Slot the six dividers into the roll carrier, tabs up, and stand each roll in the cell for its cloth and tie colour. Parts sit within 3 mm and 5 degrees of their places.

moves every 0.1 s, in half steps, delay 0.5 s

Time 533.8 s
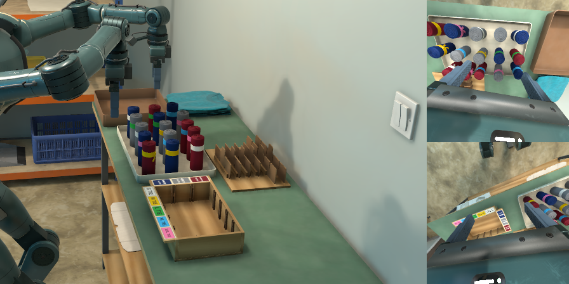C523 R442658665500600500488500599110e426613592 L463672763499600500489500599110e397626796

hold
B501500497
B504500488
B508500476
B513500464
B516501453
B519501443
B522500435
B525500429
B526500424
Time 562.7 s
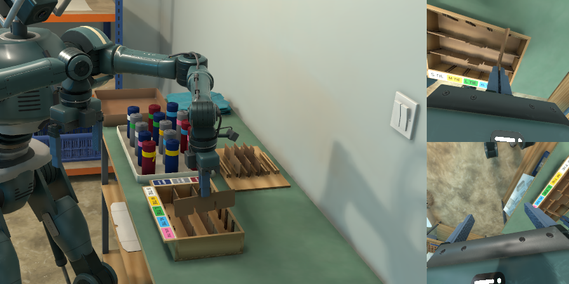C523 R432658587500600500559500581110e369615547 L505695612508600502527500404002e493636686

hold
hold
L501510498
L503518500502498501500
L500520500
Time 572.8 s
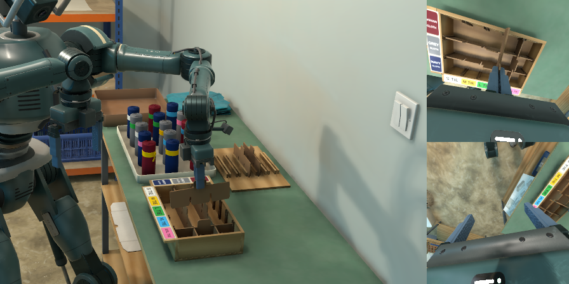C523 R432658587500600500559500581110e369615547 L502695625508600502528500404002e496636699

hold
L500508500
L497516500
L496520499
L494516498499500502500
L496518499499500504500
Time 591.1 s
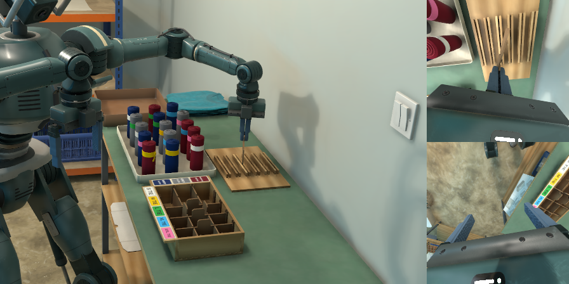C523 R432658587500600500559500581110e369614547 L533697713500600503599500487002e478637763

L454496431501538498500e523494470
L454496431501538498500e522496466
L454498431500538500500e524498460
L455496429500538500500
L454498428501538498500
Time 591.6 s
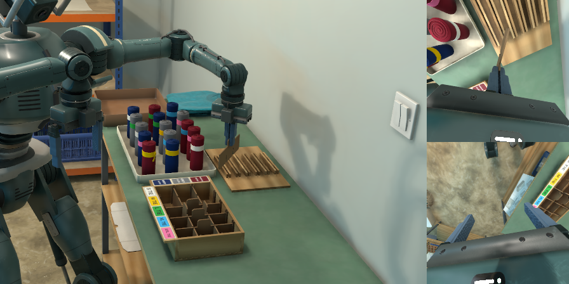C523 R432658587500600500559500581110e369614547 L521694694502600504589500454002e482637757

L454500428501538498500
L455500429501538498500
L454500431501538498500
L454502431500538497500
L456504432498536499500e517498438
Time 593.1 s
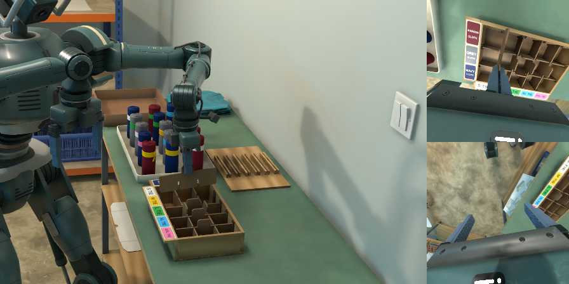C523 R432658587500600500559500581110e369614547 L494697652508600502528500404002e496638725

L497520497
L494516498
L497516500500500503500
L502524501498500506500
L506540502496500510500
L507550501496500510500
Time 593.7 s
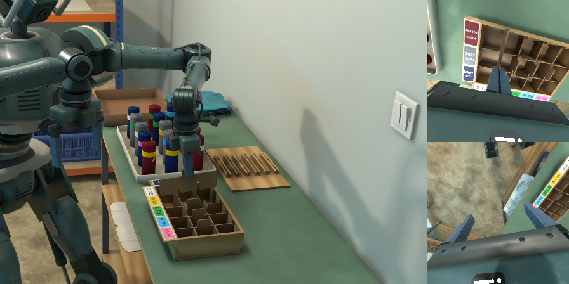C523 R432658587500600500559500581110e369614547 L494700651507600502528500404002e496639725

L504550501499500507500
L501540498
L500528500
L500518500
hold
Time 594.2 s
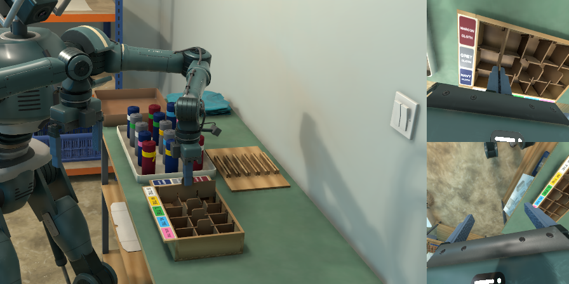C523 R432658587500600500559500581110e369614547 L494708652501600501528500404002e495643725

hold
hold
L500502500500500500516
hold
hold
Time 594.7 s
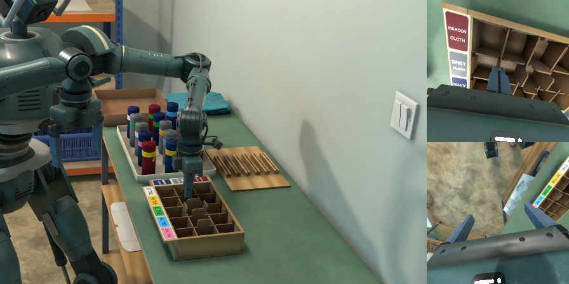C523 R432658587500600500559500581110e369614547 L494715652500600500528501404002e495646725

hold
hold
hold
L500494500
L500486500
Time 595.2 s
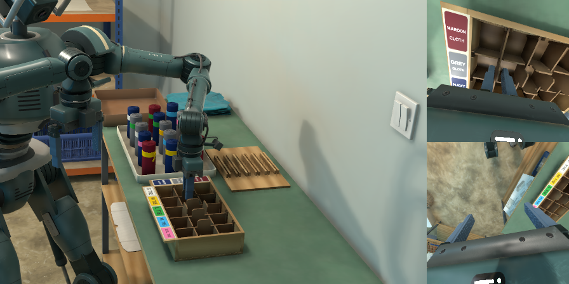C523 R432658587500600500559500581110e369614547 L494715652500600500528501404018e495646725

L500472500500500500536
L500456500
L500442500
L500434500e502468504
L498434499
L498442499
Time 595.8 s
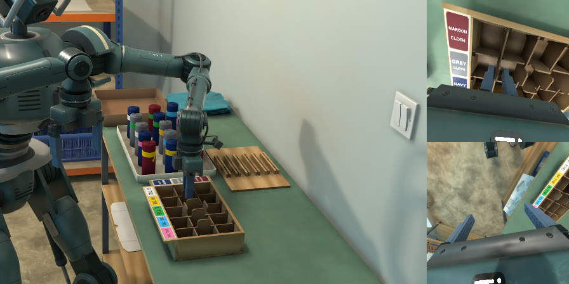C523 R432658587500600500559500581110e369614547 L494713652500600501528501404020e495645725

L500456500
L500470500
L499486502
L500494500
hold
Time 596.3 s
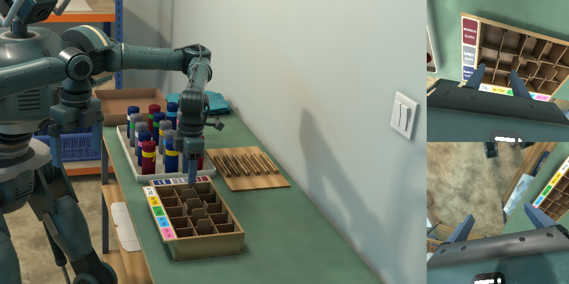C523 R432658587500600500559500581110e369614547 L494698652500600500528500404054e496638726

hold
hold
B500499502
B502495508
B505489516
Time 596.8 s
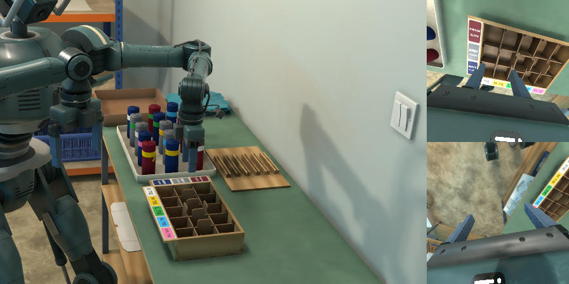C523 R432658587500600500559500581110e369614547 L494692652500600501528501404054e496637726

B508483524
B510478531
B512474538
B514471544
B516468549
B517465552
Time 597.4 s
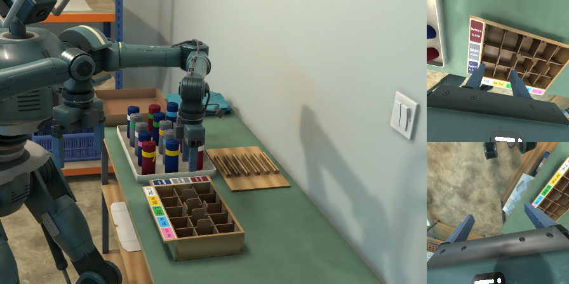C523 R435658585500600500556500583110e373614543 L494692652500600501532501405054e492637727

B518464554
B518463554
B518464554
B517466552
B516468548
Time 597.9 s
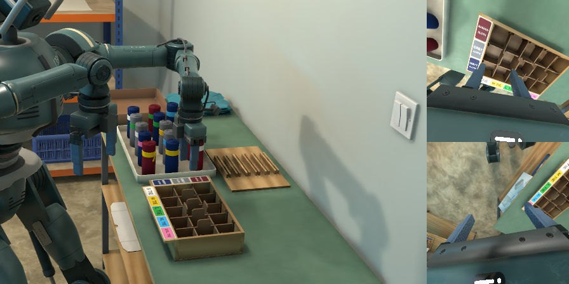C523 R446658579500600500541500591110e392614527 L493692655500600500547501412054e479637728

B514471543
B512475537
B509480530
B507485523
B504490515
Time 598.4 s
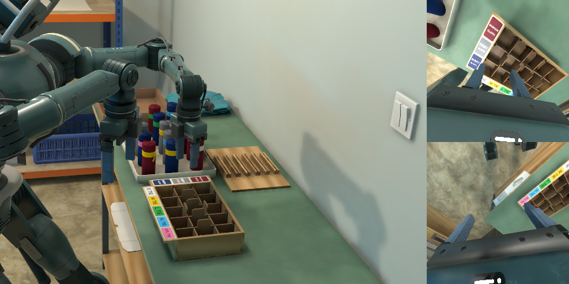C523 R460658573500600500523500597110e417614512 L492692657500600500563501422054e464637726

B502495507
hold
hold
hold
hold
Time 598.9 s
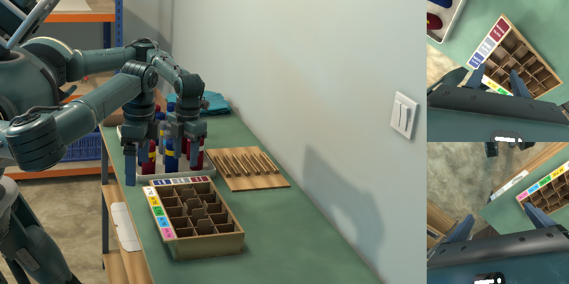C523 R468658572500600500513500599110e432614507 L491692658500600501571501429054e456637725

R495500493 L496500517
R492502485 L491500540
R482502471 L485502575
R476502458 L481502598
R469502444 L478502611
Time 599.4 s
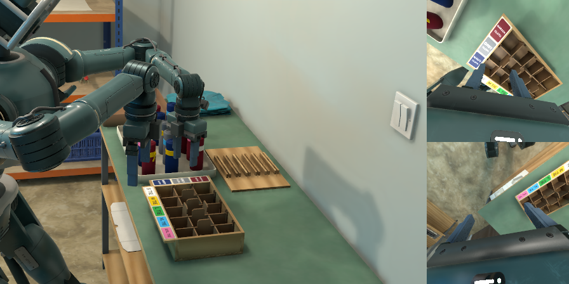C523 R468658572500600500512500599110e432614506 L491692659500600501571501429054e456637724

R463504436 L477504615
R460504430 L475506614500500500500
R458504426 L477506612
R460506428 L479506606
R463506430 L481510592
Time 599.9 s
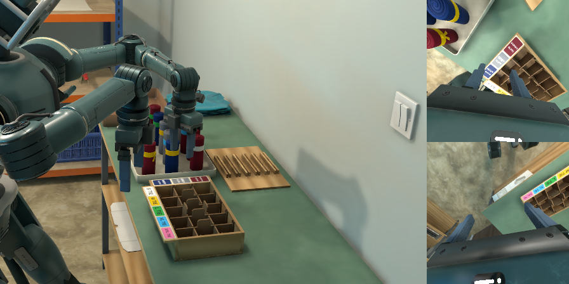C523 R463659563500600500512500599110e424617499 L487692678500600500571500429054e442637738

R467504440 L489512562
R472502449 L495514533
R481502464 L498512511
R488502477 L499510504
hold
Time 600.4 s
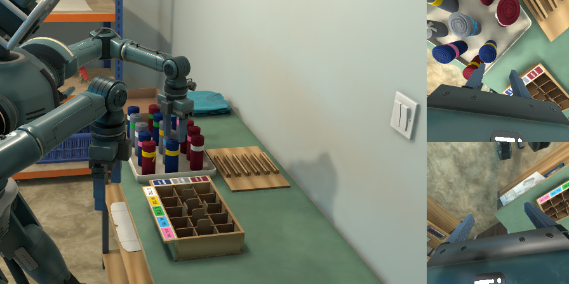C523 R453660544500600500512500599110e405624488 L480694706500600500571500429054e419637749

hold
R500500500
hold
L500502497
L503512497
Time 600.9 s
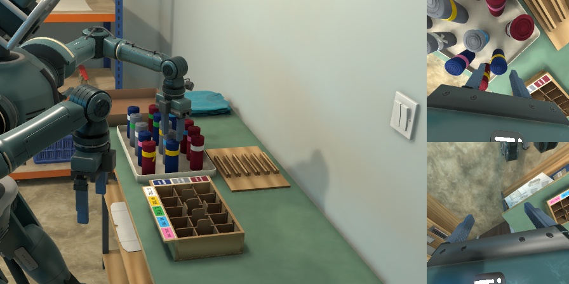C523 R449660536500600500512500599110e396627485 L480697711500600500571500429054e416637750

L503524497
L501532498
L500534500
L500526500
L500516500
L500506500500500497500
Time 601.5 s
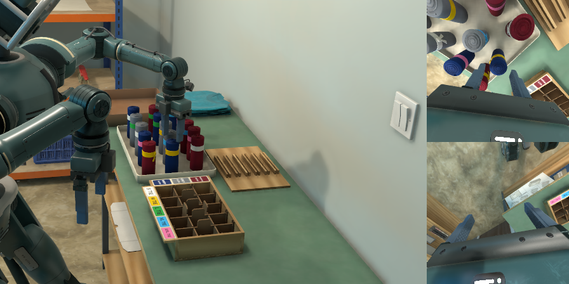C523 R449660535500600500512500599110e396627485 L480699710500600500571500429054e417637750

hold
L500500500500500500500
L500500500500500500478
hold
L500500500500500500500
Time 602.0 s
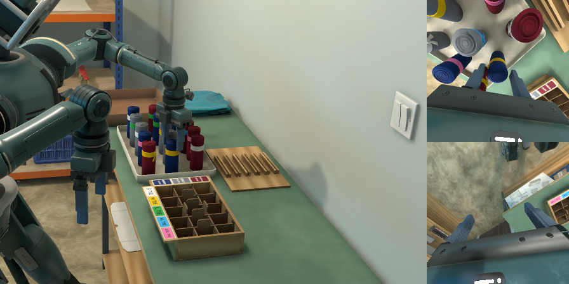C523 R449660536500600500512500599110e396627485 L480705710500600500571500429054e417638749

hold
L500498500
L501484498
L500464494
L500438479
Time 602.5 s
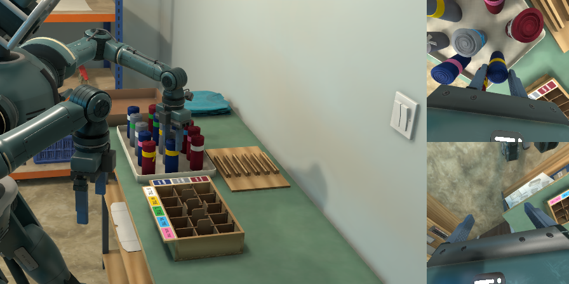C523 R449660536500600500512500599110e396627485 L480705710501600500571500429041e417638749

L500422457
Re500502500 L501426432e542488486
Re497494500 L502442412e559486477
L504458400
L501470395499500502500
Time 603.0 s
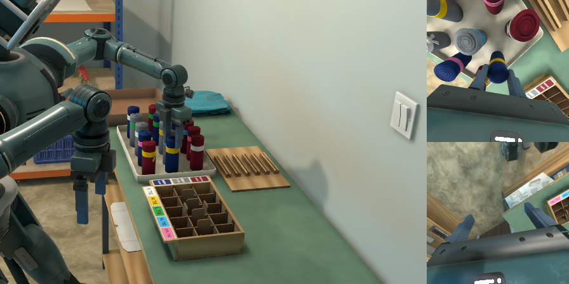C523 R449660536500600500512500599110e396627485 L480700709501600500571500429041e417637749

L501480392
L502486391
L502492391e578490441
L502496391e577486429
L502500391
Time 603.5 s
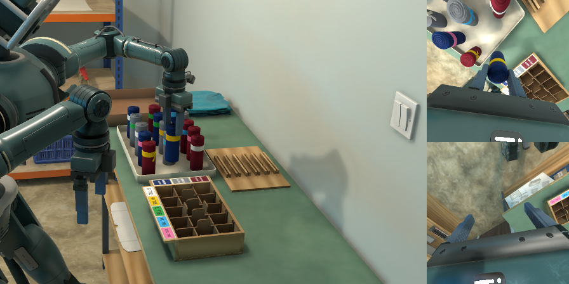C523 R449660536500600500512500599110e396626485 L481683686500600500571500429041e433635743

L503502394
L502504406
L502506425
L501512456
L500518484
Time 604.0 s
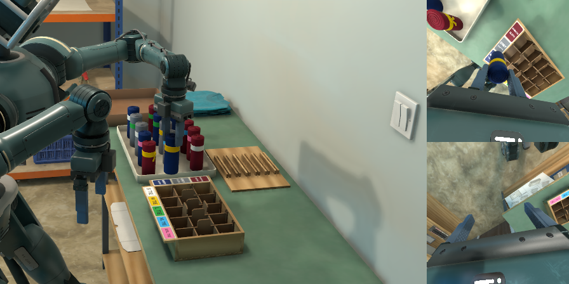C523 R448661536500600500512500599110e396626485 L482681660500600500571500429041e454632726

L500516500
L500510503
L500504500
hold
hold
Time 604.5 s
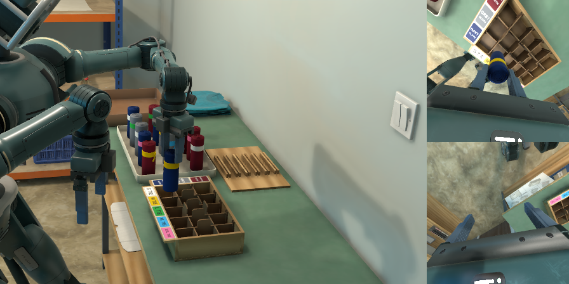C523 R449661535500600500512500599110e396626485 L483684641500600500571500429041e464634713

hold
L501510498
L503526500
L503548500
L503562500e500520500
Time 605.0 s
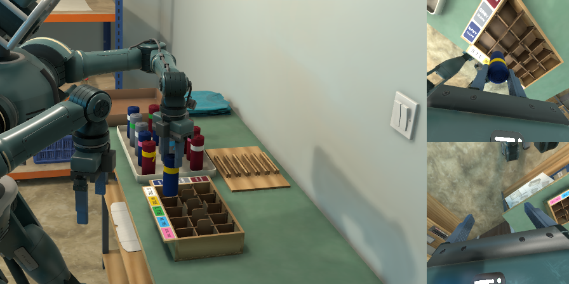C523 R449660536500600500512500599110e396626485 L483686641500600500571500429041e464634713

L500566500
L500560500
L500544500
L500528500
L500512500
hold
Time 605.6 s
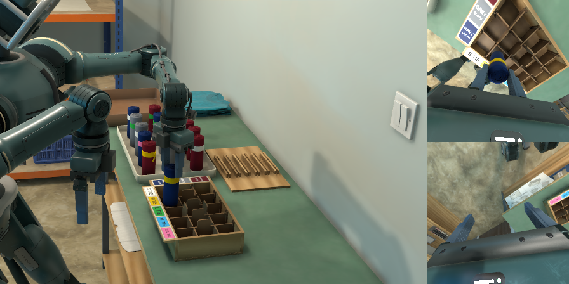C523 R449661535500600500512500599110e396626485 L483698641500600500571500429041e464639713

hold
L500502500500500500513
hold
hold
hold
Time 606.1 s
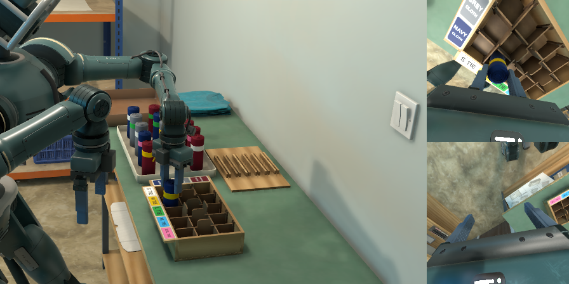C523 R448660536500600500512500599110e396626485 L483704641500600500571500429041e464642713

hold
hold
L502496501
L500482500
L499462502
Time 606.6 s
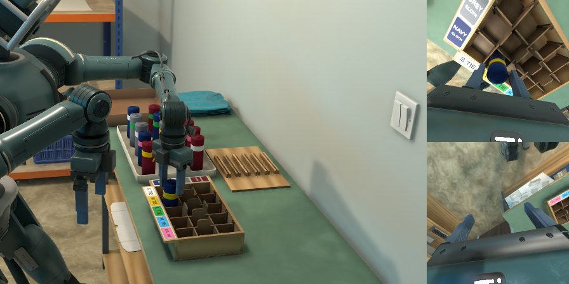C523 R449660536500600500512500599110e396626486 L483705641500600500571500429054e464642713

L498436506
L496418517
L485434548
L476462577
L470486598e434490585
L469496606
L468500607
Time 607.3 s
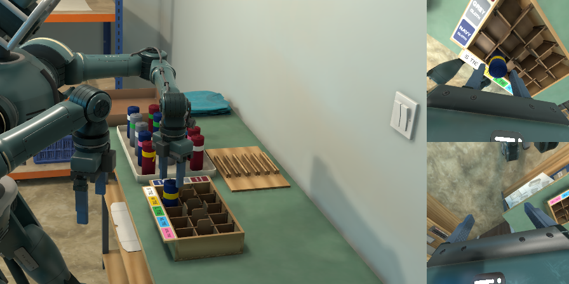C523 R449660535500600500512500599110e396626486 L483695642501600500571499429054e463637715

L468502607
L468502607
L468504607
L468510607
L469514606
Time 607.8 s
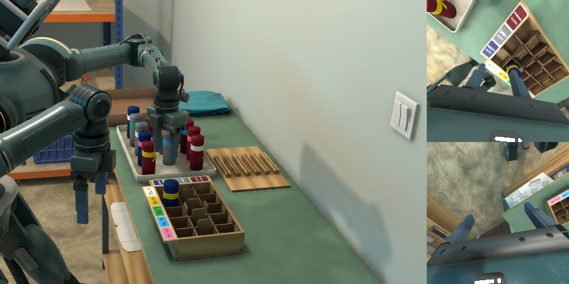C523 R449660536500600500512500599110e396626485 L476687664501600500571499429054e444635736

L472524593
L478532574
L488530545
L494524519
L499518504
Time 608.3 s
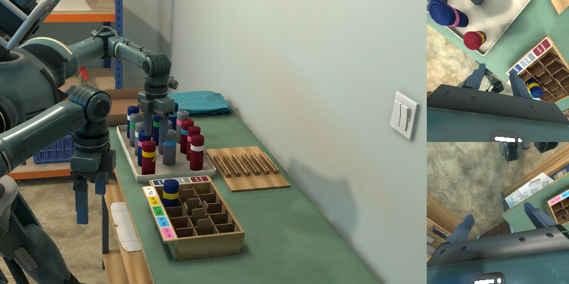C523 R449660536500600500512500599110e396626485 L467689692500600499571499429054e415636750

L500512500
hold
hold
hold
L500512500
